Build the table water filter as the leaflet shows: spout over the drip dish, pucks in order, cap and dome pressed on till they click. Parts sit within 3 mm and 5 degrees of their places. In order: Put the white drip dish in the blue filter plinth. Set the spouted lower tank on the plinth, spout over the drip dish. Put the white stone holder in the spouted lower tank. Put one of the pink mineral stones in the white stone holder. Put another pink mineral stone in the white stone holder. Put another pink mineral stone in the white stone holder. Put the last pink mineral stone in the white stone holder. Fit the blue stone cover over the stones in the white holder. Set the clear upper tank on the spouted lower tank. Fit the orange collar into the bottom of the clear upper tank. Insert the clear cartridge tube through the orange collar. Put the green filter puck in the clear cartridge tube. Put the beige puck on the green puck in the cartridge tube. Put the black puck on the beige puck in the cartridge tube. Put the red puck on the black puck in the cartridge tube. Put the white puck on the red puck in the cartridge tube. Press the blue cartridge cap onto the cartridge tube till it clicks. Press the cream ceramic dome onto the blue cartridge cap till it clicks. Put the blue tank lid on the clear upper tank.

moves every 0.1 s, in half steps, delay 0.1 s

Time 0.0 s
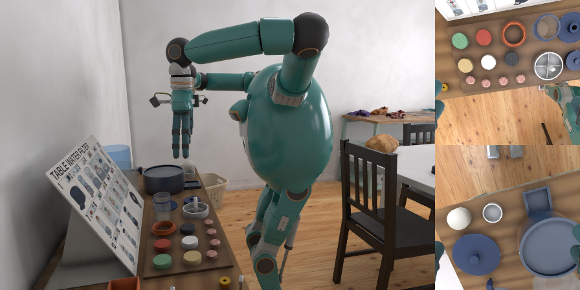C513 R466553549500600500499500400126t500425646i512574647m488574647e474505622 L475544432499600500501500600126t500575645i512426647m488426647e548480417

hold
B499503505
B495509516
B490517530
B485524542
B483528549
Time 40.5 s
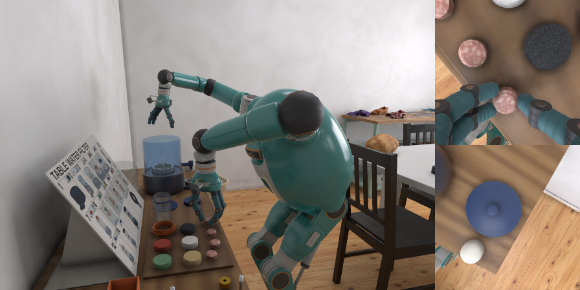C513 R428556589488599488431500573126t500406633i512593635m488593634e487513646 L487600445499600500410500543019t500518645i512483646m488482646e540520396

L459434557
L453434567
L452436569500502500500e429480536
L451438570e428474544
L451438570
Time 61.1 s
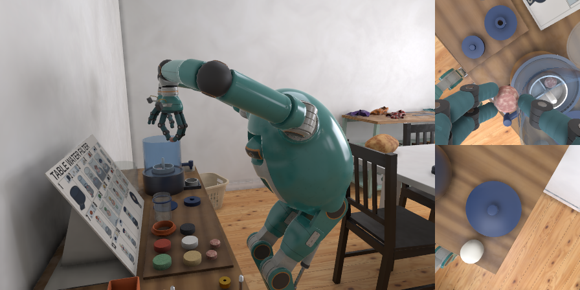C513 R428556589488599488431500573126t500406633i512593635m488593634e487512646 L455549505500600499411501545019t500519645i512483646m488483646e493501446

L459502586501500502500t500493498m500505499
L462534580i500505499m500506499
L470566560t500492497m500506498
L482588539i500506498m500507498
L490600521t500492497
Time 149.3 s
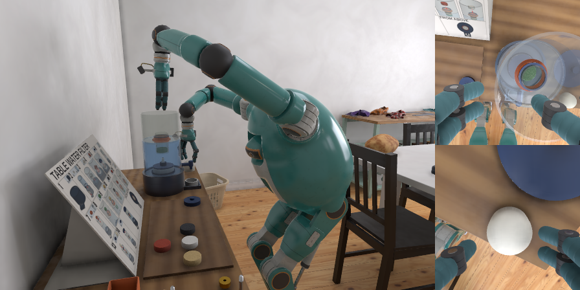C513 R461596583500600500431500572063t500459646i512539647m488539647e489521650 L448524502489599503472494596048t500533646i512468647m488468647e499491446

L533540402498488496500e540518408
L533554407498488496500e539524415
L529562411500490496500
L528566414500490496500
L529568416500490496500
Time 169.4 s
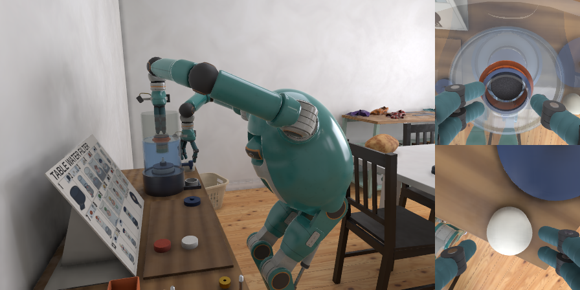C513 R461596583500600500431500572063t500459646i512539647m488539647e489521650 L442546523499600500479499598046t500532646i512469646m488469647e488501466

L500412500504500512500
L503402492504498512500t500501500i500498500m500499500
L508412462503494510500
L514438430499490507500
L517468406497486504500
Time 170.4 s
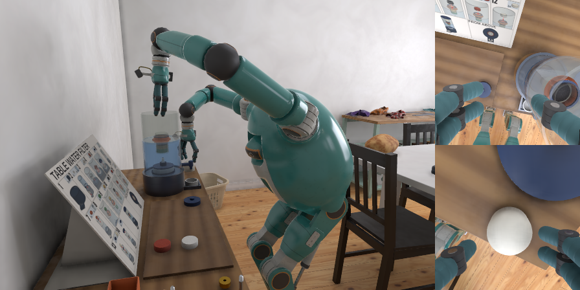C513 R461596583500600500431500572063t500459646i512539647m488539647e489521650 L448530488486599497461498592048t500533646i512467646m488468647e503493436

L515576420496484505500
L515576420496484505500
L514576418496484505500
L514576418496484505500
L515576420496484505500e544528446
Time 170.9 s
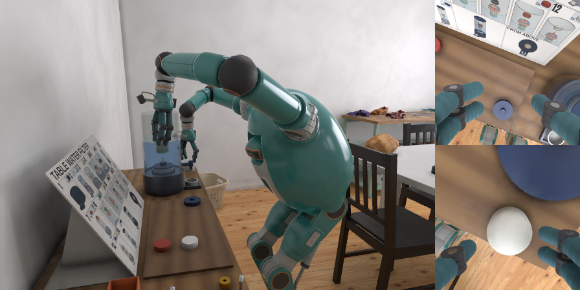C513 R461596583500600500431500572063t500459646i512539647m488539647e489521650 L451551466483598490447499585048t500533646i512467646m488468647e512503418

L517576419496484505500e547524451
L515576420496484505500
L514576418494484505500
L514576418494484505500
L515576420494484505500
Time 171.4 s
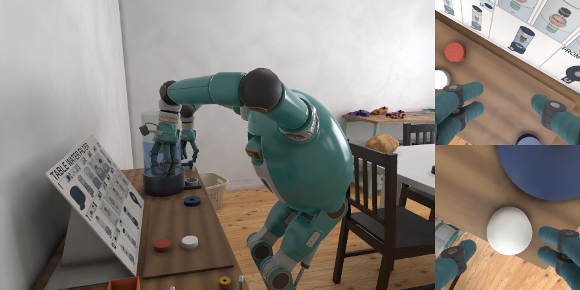C513 R461596583500600500431500572063t500459646i512539647m488539647e489521650 L455572444480597483435500576048t500533646i512467646m488468647e524511406

L517576419496484505500
L517576419496484505500
L515576420494484505500
L515574423494484505500
L514562435495486503500e518512491
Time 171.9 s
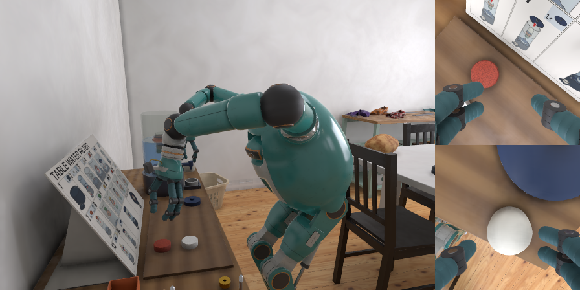C513 R461596583500600500431500572063t500459646i512539647m488539647e489521650 L459592422479595476424500565048t500533646i512467646m488468647e533518399

Re499496498 L510546450495490503500
L504522473
hold
L502504499
hold
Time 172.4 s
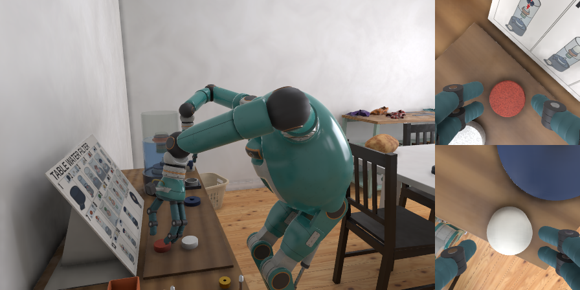C513 R461596583500600500431500572063t500459646i512539647m488539647e489521650 L460599415479594473421501562048t500533646i512467646m488468647e535519399

Lt500499500m500501500
L498502501i500502500
L497506504503500501500
L497514504
L500520500
L500524500
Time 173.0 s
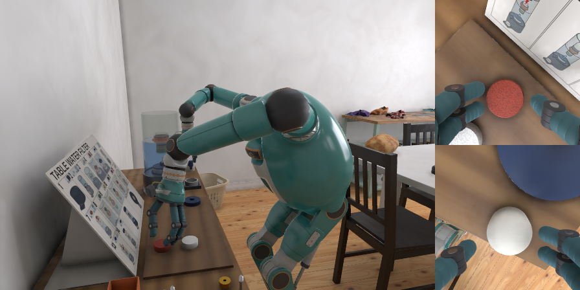C513 R461596583500600500431500572063t500459646i512539647m488539647e489521650 L460601416479594474421499562047t500532646i512469646m488469647e534520399

L500522500
L500514500
hold
Lt500495500i500504500m500504500
Lt500494500i500505500m500505500
L500504500500500500500t500494500i500505500
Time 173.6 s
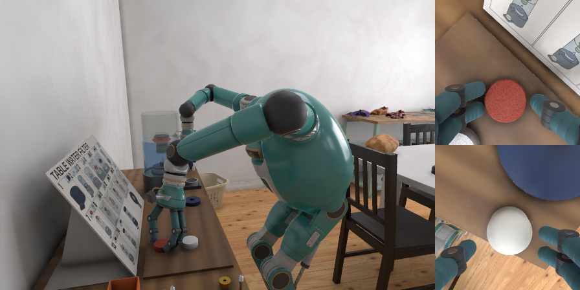C513 R461596583500600500431500572063t500459646i512539647m488539647e489521650 L460604416479594473421500562043t500530646i512471646m488469647e533521399

Lt500495500i500505500m500505500
Lt500499500i500500501
Li500499500m500505500
Lt500496499i500503499m500501500
Lt500492497i500506498m500503499
Lt500488497i500509498m500506499
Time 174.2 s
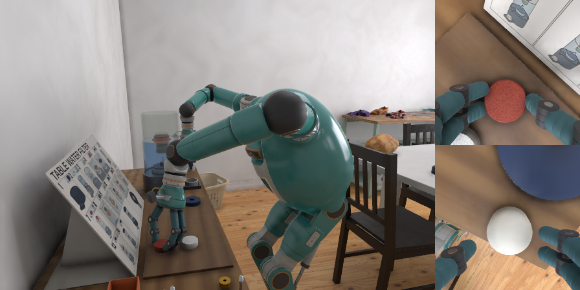C513 R461596583500600500431500572063t500459646i512539647m488539647e489521650 L460604416479594473421500562036t500525646i512473647m488471646e533521399

Lt500489497i500510498m500508499
hold
hold
L499476503
L498448510500502500500t500491497
L494422532501506502500t500492498i500506499m500508498
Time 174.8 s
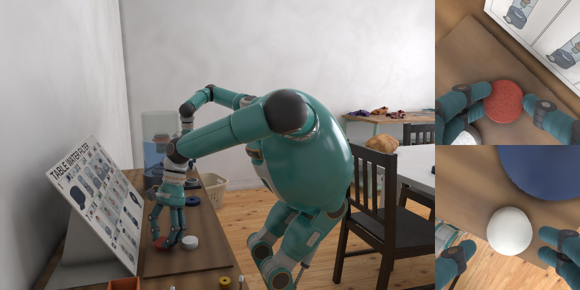C513 R461596583500600500431500572063t500459646i512539647m488539647e489521650 L460599416479594473422500562032t500523645i512477646m488471647e534519399

L490414555500510500500t500494498i500504499
L486416570500514500500
L486424582500516500500t500494499i500503499m500507498
L485426584500516500500t500494499
L486426586500516500500
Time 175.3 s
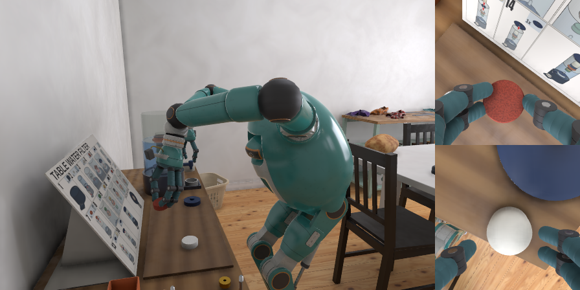C513 R461596583500600500431500572063t500459646i512539647m488539647e489521650 L457577435475594476430500572032t500524646i512477646m488471647e529513403

L486426583502516499500
L486426583502516499500i500502499m500506499e460464536
L485426584500516500500t500494498
L485428584500518500500
L485426584500518500500t500495499
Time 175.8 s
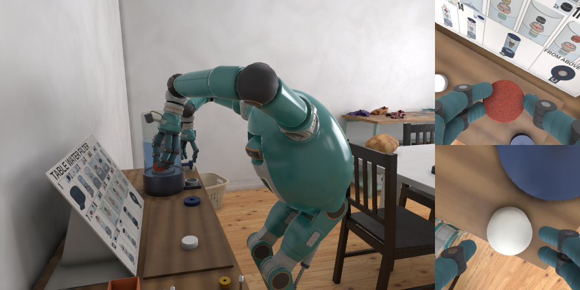C513 R461596583500600500431500572063t500459646i512539647m488539647e488521650 L453557458472594481443500582032t500523645i512477646m488471647e518504412

L485426584500516500500
L485426584500516500500e464460557
L485426584500516500500
L486426583500516500500
L486428583500518500500
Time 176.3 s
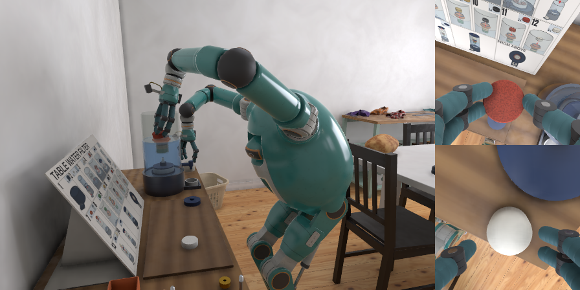C513 R461596583500600500431500572063t500459646i512539647m488539647e489521650 L450537481469594485456500590033t500524646i512477646m488471647e508494428

L484432587500518500500i500502500
L484438591500516500500
L483458599501516502500e474474581
L482480606501518502500i500501500e474482585
L481498608500518500500t500496499
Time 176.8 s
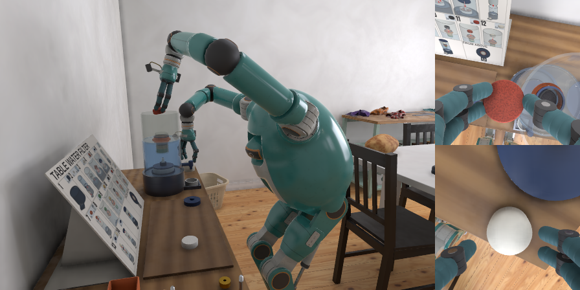C513 R461596583500600500431500572063t500459646i512539647m488539647e488521650 L445524507467594490471500596033t500524646i512477646m488471647e500488450

L483516603500516500500m500506499
L486552574501510502500
L491584540501506502500
L496588513
L499570503t500497499m500505499
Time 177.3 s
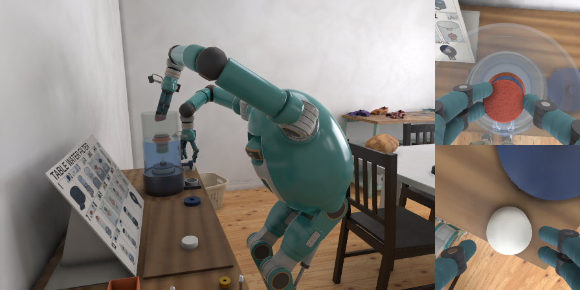C513 R461596583500600500431500572063t500459646i512539647m488539647e489521650 L442539524467594493479500598033t500524646i512477646m488471647e493494461

L502538499
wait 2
L500500500
hold
L498504501
L498506501
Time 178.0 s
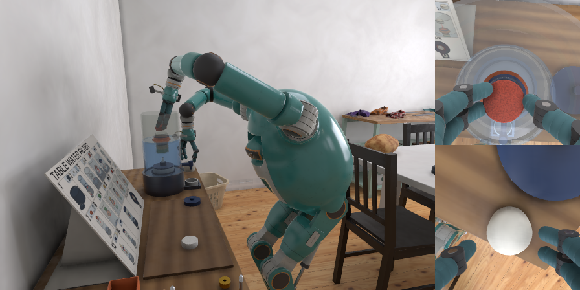C513 R461596583500600500431500572063t500459646i512539647m488539647e489521650 L443543524466594493479500598033t500524646i512477646m488471647e492496459

L498510501
L500514500
L500516500
L500514500
L500508500t500499500m500502500
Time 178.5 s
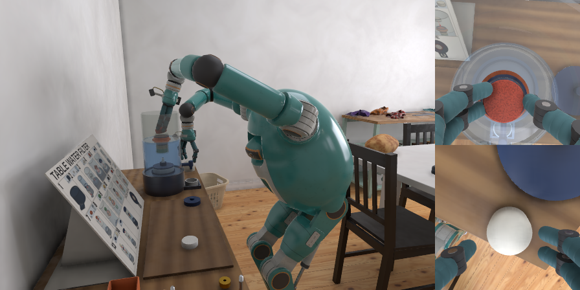C513 R461596583500600500431500572063t500459646i512539647m488539647e489521650 L442547524466594493479500598033t500524646i512477646m488471647e491497459

Lt500501500i500499500m500499500
Lt500502500i500497500m500498500
Lt500503500i500496500m500496500
Lt500504500i500495500m500495500
Lt500507500i500494500
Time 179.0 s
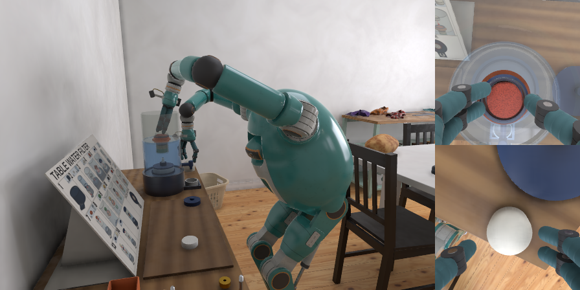C513 R461596583500600500431500572063t500459646i512539647m488539647e489521650 L442547524466594493479500598039t500527646i512474647m488468647e491498459

Lm500500499
Lm500502500
hold
hold
Lt500500499m500501500
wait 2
L500476500
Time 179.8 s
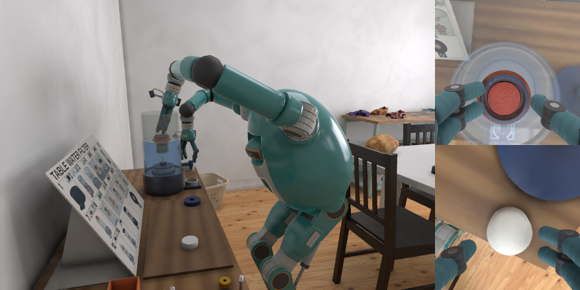C513 R461596583500600500431500572063t500459646i512539647m488539647e489521650 L442547524466594493479500598047t500532645i512469647m488468647e491498459

L501448502
L501418502
L501406497t500502500i500499500m500499500e522458516
L509412473501500497500e526460494
L518430443500500496500t500501500
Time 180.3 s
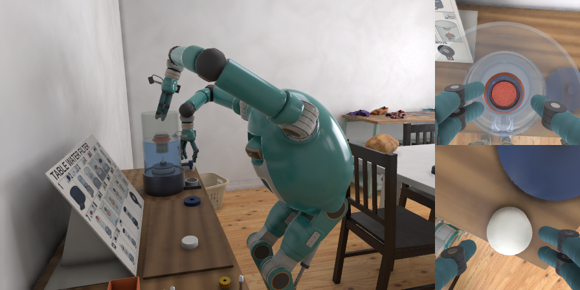C513 R461596583500600500431500572063t500459646i512539647m488539647e489521650 L443529523466594493480500598048t500533645i512468647m488468647e496489461

L525462417502500495500
L530488406501500493500
L532510400500500491500
L532526405502500490500
L530544413503500492500
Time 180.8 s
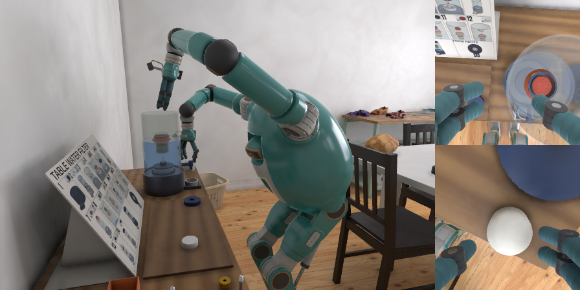C513 R461596583500600500431500572063t500459646i512539647m488539647e489521650 L450524500472596494480500598049t500534645i512468647m488467647e503490439

L526560419501500493500
L525570422500500491500e533532429
L524572425502500490500
L525570426503498492500
L525572426500498491500
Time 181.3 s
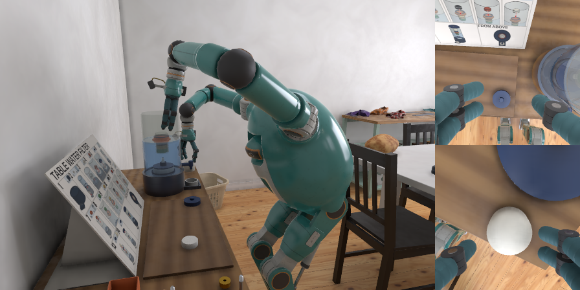C513 R461596583500600500431500572063t500459646i512539647m488539647e489521650 L457541478479598496480500598049t500534645i512468647m488467647e513500419

L525572426500500491500
L525570426503502492500
L524570425503500492500
L525570426501500493500
L524572425501500493500e552524465
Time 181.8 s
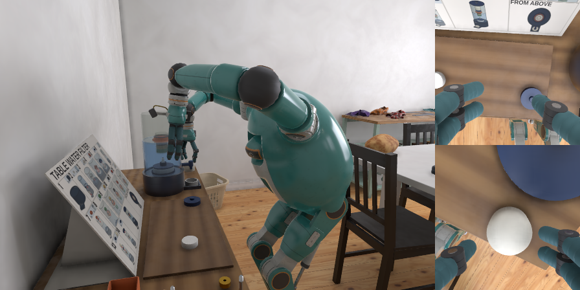C513 R461596583500600500431500572063t500459646i512539647m488539647e489521650 L464560458486599497479500598049t500534645i512468647m488467647e525510405

L524572425501500493500
L525570426503500492500
L525572426501500493500
L524572425501500493500
L525570426501500493500
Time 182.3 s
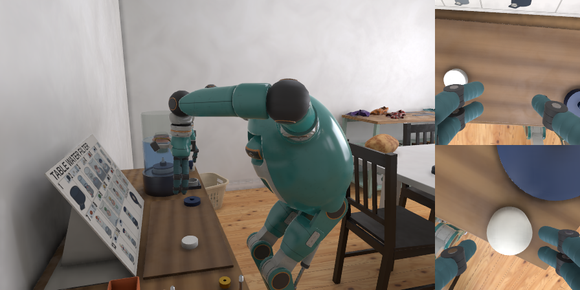C513 R461596583500600500431500572063t500459646i512539647m488539647e489521650 L470580438493600499480500598049t500534645i512468647m488467647e538517398

L527570426501500493500
L526568428501500493500
L520558438501500493500
L515542454
L508522476
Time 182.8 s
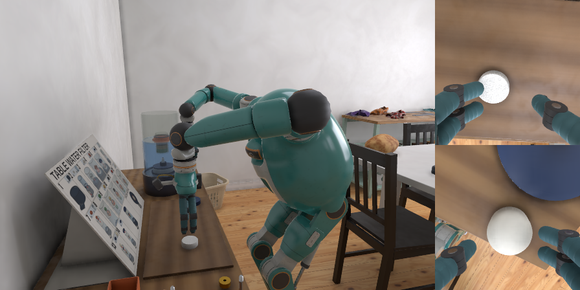C513 R461596583500600500431500572063t500459646i512539647m488539647e489521650 L476597420500600500480500598049t500534645i512468647m488467647e545521395

hold
hold
hold
L501504502t500499500i500502500m500502500
L502508504501500497500t500495499i500504499m500504499
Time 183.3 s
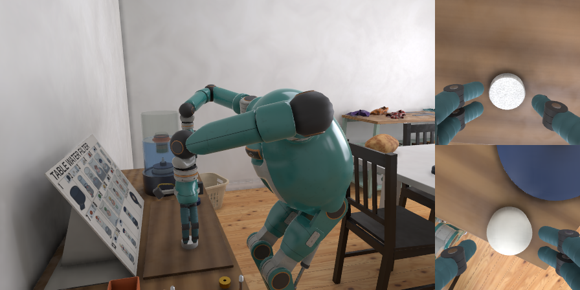C513 R461596583500600500431500572063t500459646i512539647m488539647e489521650 L477599418499600500480500598049t500534645i512468647m488468647e545521395

L502522504t500499500i500501500m500501500
L501534502t500495500i500504500m500504500
L500526500t500501501i500499501m500499501e494502501
Lm500499500e496494502
Li500498500
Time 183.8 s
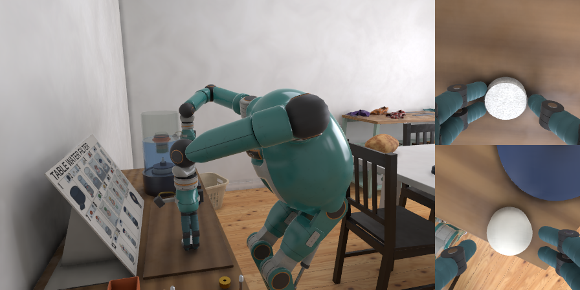C513 R461596583500600500431500572063t500459646i512539647m488539647e489521650 L477604419501600500480500598044t500531645i512470647m488470647e544522395

Lt500496500i500505500m500505500
Lt500495500m500505500
Lt500495500i500505500m500505500
Lt500499500i500501500m500501500
Lt500496499i500503499m500503499
Lt500492497i500506498m500506498
Lt500490497i500508498m500507498
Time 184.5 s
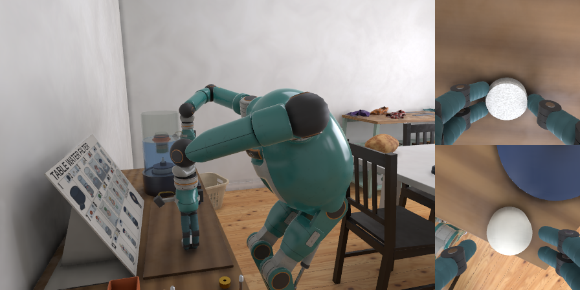C513 R461596583500600500431500572063t500459646i512539647m488539647e489521650 L477604419501600500480500598037t500528645i512474647m488474646e544521395

Li500507498
Lt500491498i500508498m500507499
hold
hold
L496478509
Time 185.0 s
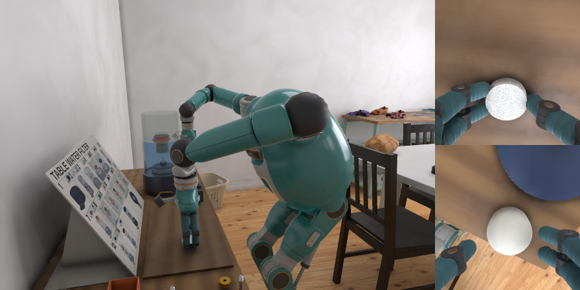C513 R461596583500600500431500572063t500459646i512539647m488539647e489521650 L477604419501600500480500598035t500526645i512475646m488474647e544521395

L491454522499500503500
L486434543
L481424559502500504500
L476420568502500504500
L476422571502500504500
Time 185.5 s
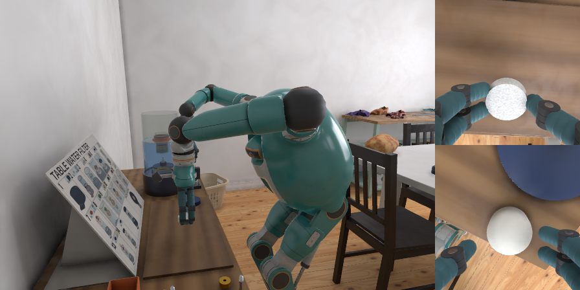C513 R461596583500600500431500572063t500459646i512539647m488539647e489521650 L473587431498600500480499598035t500526645i512475646m488474647e541518397

L474426572502500504500
L474426572
L475426574500500504500e453472526
L475426574500500504500e455466530
L475426574502500504500
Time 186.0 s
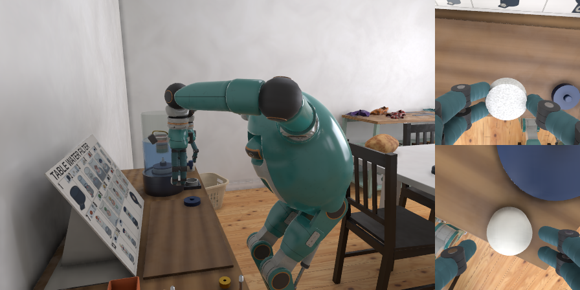C513 R461596583500600500431500572063t500459646i512539647m488539647e488521650 L467567450494600501480498598035t500526645i512475646m488474647e529511403

L474426572502498504500
L474426572500500504500
L474426572500500504500
L475424574502500504500
L477426573502500504500
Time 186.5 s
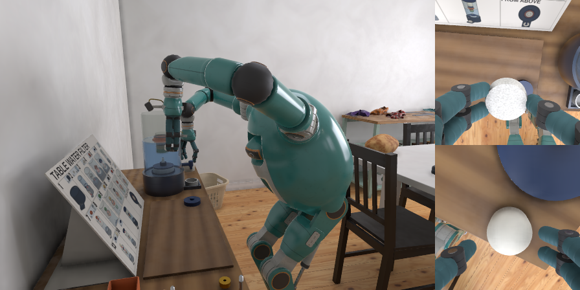C513 R461596583500600500431500572063t500459646i512539647m488539647e489521650 L460547470491600502479496598035t500526645i512475646m488474647e515504415

L476426571501500506500e462460558
L475426574e465458563
L474430576500500504500e464460570
L473434579502500504500
L472440582502500504500
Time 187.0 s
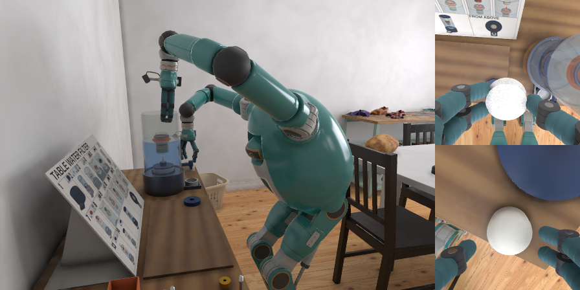C513 R461596583500600500431500572063t500459646i512539647m488539647e489521650 L454528490487599502480495598035t500526645i512475646m488474647e505493433

L469448588502500504500
L467464593502500504500
L466484596
L469518588501500497500
L472550577500500491500
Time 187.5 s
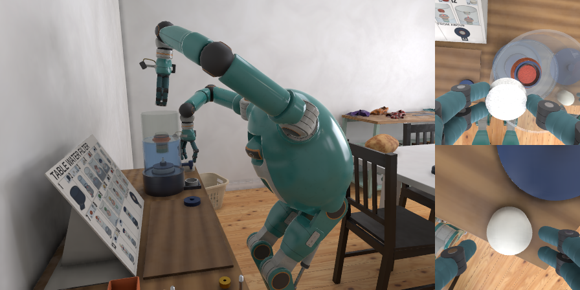C513 R461596583500600500431500572063t500459646i512539647m488539647e488521650 L445521515487599504480494598035t500526645i512475646m488474647e496490457

L478580554498500487500
L487594531495500487500e473538532
L494586514495500487500
L498566505496500488500i500506499m500508498
L499538503
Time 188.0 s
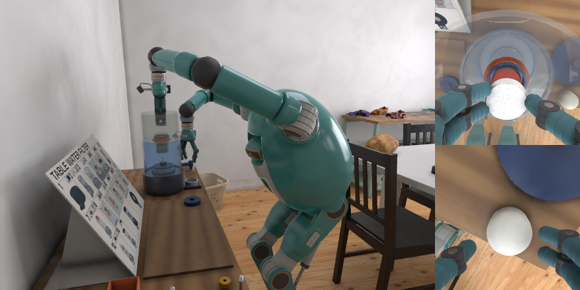C513 R461596583500600500431500572063t500459646i512539647m488539647e489521650 L442542523499600500479500598034t500526645i512476646m488474647e489499467

hold
hold
hold
L498502496
L497506495
L498510496
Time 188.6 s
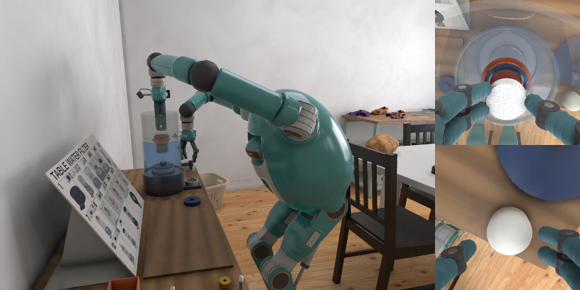C513 R461596583500600500431500572063t500459646i512539647m488539647e489521650 L442544523500600500479500598034t500526645i512476646m488474647e489501466

L500510500
L500510500
L500510500t500493498i500504499m500506498
Lt500498500i500501500m500502500
L500502500t500501500i500499500m500499500
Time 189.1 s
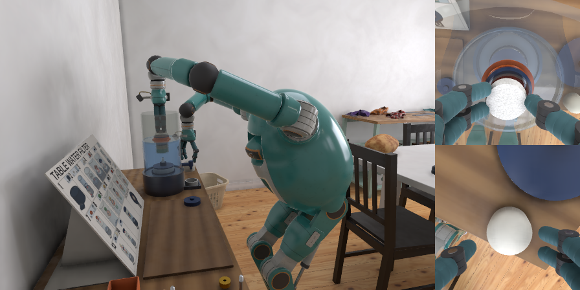C513 R461596583500600500431500572063t500459646i512539647m488539647e489521650 L442547523500600500479500598034t500526645i512476646m488474646e488502465

Lt500502500i500498500m500498500
Lt500503500i500496500m500497500
Lt500504500i500495500m500496500
Li500495500
hold
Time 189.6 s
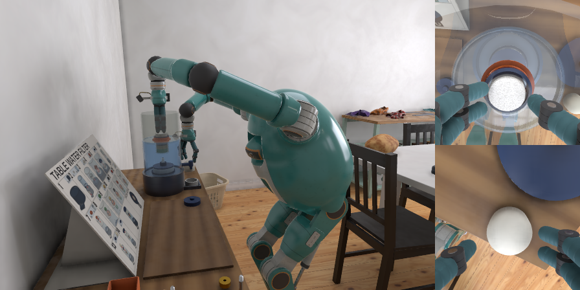C513 R461596583500600500431500572063t500459646i512539647m488539647e489521650 L442547523500600500479500598043t500531645i512471647m488470647e488502465

hold
Lt500501500
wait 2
L500474500502500504500
L500444500502500508500
L502414499504500512500
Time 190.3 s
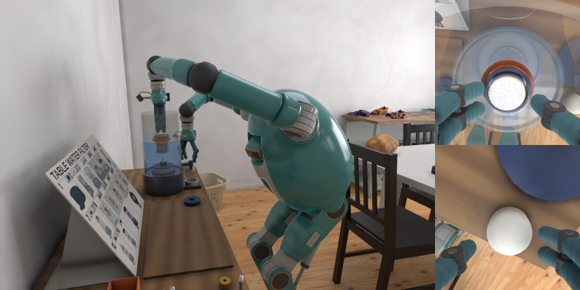C513 R461596583500600500431500572063t500459646i512539647m488539647e489521650 L442543523498600501479499598046t500532645i512469647m488469647e489499465

L506402495504500512500t500504500i500496500m500496500
L524412472503500510500t500509500i500490500m500490500
L542436447504500507500t500509500i500491500
L559466427502500504500
L567492416e540490399
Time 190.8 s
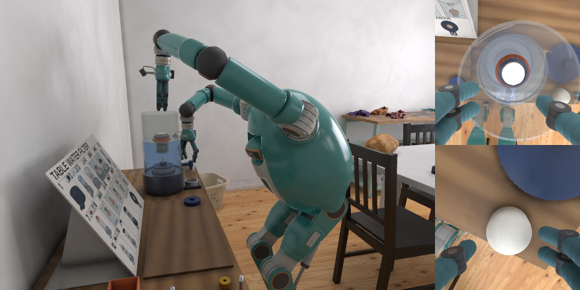C513 R461596583500600500431500572063t500459646i512539647m488539647e489521650 L448522515489599504479494598063t500541645i512461647m488461647e497490453

L565516417498500496500e542500402
L564536422497500495500
L557558428497500490500
L553568432495500487500
L548578440497500486500
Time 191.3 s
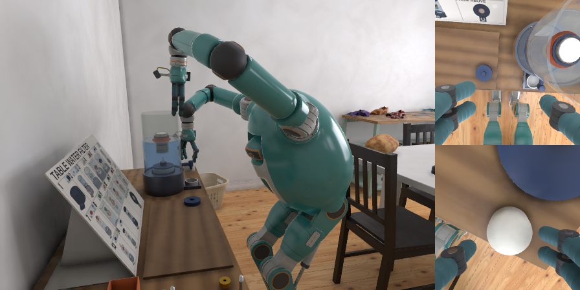C513 R461596583500600500431500572063t500459646i512539647m488539647e489521650 L465531494492600502479497598065t500542645i512460647m488459647e507494429

L542584447498500487500
L530594462498500492500e517536458
L518602477497502495500e507536470
L509608491e496540479
L501612497e489542488
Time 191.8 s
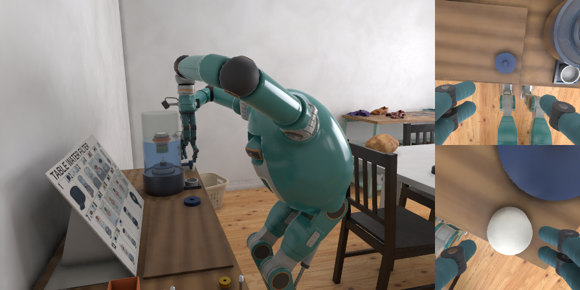C513 R461596583500600500431500572063t500459646i512539647m488539647e489521650 L473556483500600499480501598065t500542645i512459647m488459647e510505418

L500610500
L500610500
L502610499
L502608499
L500592500
